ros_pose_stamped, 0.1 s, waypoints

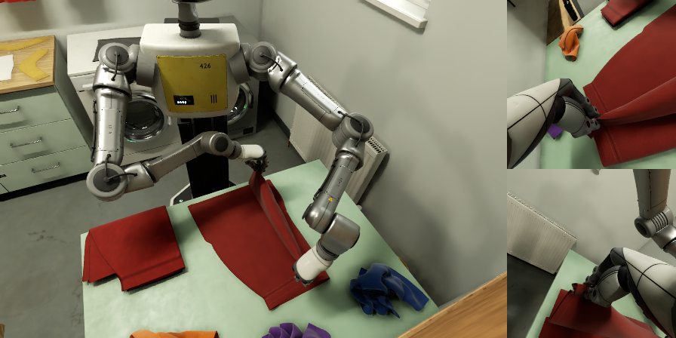R 281 212 949, -3 26 -97, -10 96 26, 0, tips 17 39 135, 25 53 135, 6 53 136, -11 52 132. L 679 310 888, -11 23 -97, -43 87 26, 1, tips 17 -39 135, 26 -55 136, 9 -57 136, -11 -52 132. Base. Camera 980 61 1748, -65 12 -75, 14 99 5
right_pose: {position: {x: 0.2806, y: 0.2123, z: 0.9487}, orientation: {x: 0.053, y: -0.990, z: -0.131, w: 0.007}}
right_gripper: {position: 0.0000}
right_thumb: {thumb_x: 0.0165, thumb_y: 0.0388, thumb_z: 0.1349}
right_index: {index_x: 0.0255, index_y: 0.0531, index_z: 0.1354}
right_middle: {middle_x: 0.0057, middle_y: 0.0531, middle_z: 0.1361}
right_ring: {ring_x: -0.0111, ring_y: 0.0518, ring_z: 0.1317}
left_pose: {position: {x: 0.6791, y: 0.3096, z: 0.8878}, orientation: {x: 0.225, y: -0.965, z: -0.128, w: 0.029}}
left_gripper: {position: 0.0008}
left_thumb: {thumb_x: 0.0165, thumb_y: -0.0387, thumb_z: 0.1350}
left_index: {index_x: 0.0257, index_y: -0.0547, index_z: 0.1359}
left_middle: {middle_x: 0.0087, middle_y: -0.0568, middle_z: 0.1358}
left_ring: {ring_x: -0.0110, ring_y: -0.0517, ring_z: 0.1317}
base: {forward: 0.0000, left: 0.0000, turn_left: 0.000}

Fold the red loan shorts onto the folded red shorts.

right_pose: {position: {x: 0.2802, y: 0.2116, z: 0.9530}, orientation: {x: 0.051, y: -0.991, z: -0.125, w: 0.006}}
right_gripper: {position: 0.0004}
right_thumb: {thumb_x: 0.0223, thumb_y: 0.0828, thumb_z: 0.1106}
right_index: {index_x: 0.0182, index_y: 0.0289, index_z: 0.1225}
right_middle: {middle_x: 0.0053, middle_y: 0.0385, middle_z: 0.1278}
left_pose: {position: {x: 0.6787, y: 0.3089, z: 0.8905}, orientation: {x: 0.225, y: -0.966, z: -0.125, w: 0.023}}
left_gripper: {position: 0.0000}
left_thumb: {thumb_x: 0.0233, thumb_y: -0.0840, thumb_z: 0.1102}
left_index: {index_x: 0.0181, index_y: -0.0284, index_z: 0.1218}
left_middle: {middle_x: 0.0058, middle_y: -0.0431, middle_z: 0.1287}
left_ring: {ring_x: -0.0110, ring_y: -0.0518, ring_z: 0.1317}
base: {forward: 0.0004, left: -0.0004, turn_left: 0.000}
